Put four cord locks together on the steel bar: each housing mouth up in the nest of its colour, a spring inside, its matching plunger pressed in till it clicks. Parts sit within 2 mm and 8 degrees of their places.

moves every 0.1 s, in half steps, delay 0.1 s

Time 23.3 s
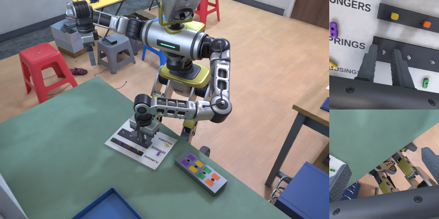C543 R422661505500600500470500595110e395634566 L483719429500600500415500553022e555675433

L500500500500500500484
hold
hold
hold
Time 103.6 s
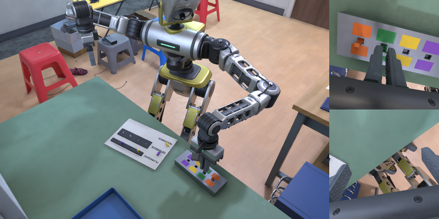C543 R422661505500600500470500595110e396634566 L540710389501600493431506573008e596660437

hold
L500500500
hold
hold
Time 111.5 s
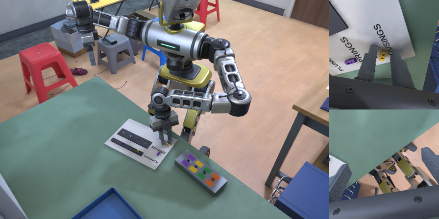C543 R422661505500600500470500595110e396634566 L505720430510597477593500538022e571664430

L500500500
L500500500500500500485
hold
hold
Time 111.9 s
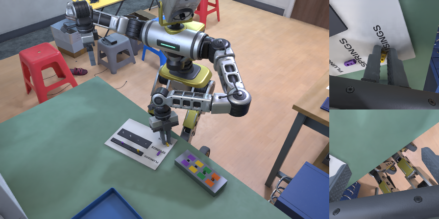C543 R422661505500600500470500595110e396634566 L505720430510597476593500538008e571664430

hold
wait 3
Le499526504
Le500546508
Le498554511
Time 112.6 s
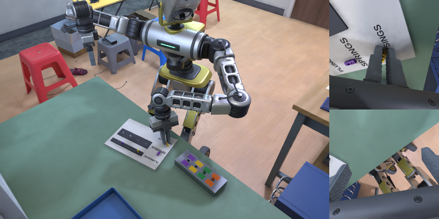C543 R422661505500600500470500595110e396634566 L505720430510597477593500538008e571666430

Le496552513
Le496554516
L500494500499498501500
L501482499499496501500
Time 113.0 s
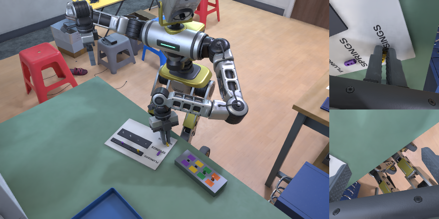C543 R422661505500600500470500595110e396634566 L505720430510597477592500538008e570677433

L501474496495492506500e508480494
L503474494491484513500e518478495
L507476493488478519500
L509478490487474523500
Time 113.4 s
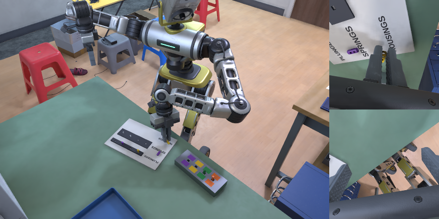C543 R422661505500600500470500595110e396634566 L506715429505596473588508546008e572675433

L511480488488472525500
L512482487490472526500
L513484485490474526500
L515486484490474526500
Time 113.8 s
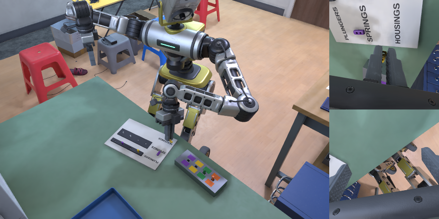C543 R422661505500600500470500595110e396634566 L508711426494593465574528561008e580675434

L513488482491474527500
L513490482493476529500
L515490481493476529500
L516490482493476529500
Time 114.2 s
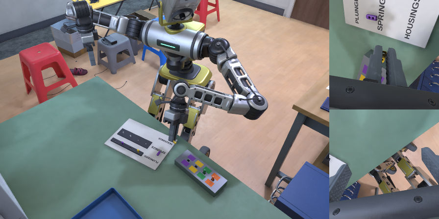C543 R422661505500600500470500595110e396634566 L511708422482589457554545571008e589675437

L516492482496476529500
L515492481497478530500
L515492481496478531500
L517494481497478533500
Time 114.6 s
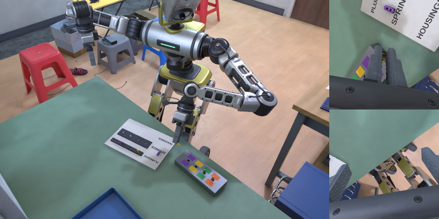C543 R422661505500600500470500595110e396634566 L514706418472582450530557577008e599674441

L517494481499478531500
L517496481499480531500
L515496481500480533500
L516496482502482534500
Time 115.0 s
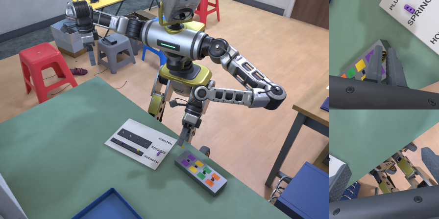C543 R422661505500600500470500595110e396634566 L518705414462573444503562579008e609672448

L516496479502482534500
L516498479502482534500
L516498479503484535500
L517498481506484535500
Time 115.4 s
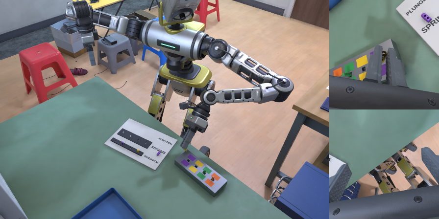C543 R422661505500600500470500595110e396634566 L521704410452563439477558578008e618668454

L517498481506486535500
L517500481506486535500
L513500485504490528500
L508500491504494517500
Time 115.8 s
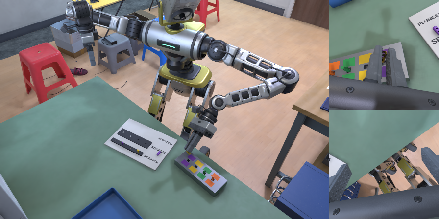C543 R422661505500600500470500595110e396634566 L525704406444553437456545577008e623661460

L504500496502496510500
L501500496502498507500
Re500500500 L500500497502498507500e502508504
L501500496502498507500e502514507
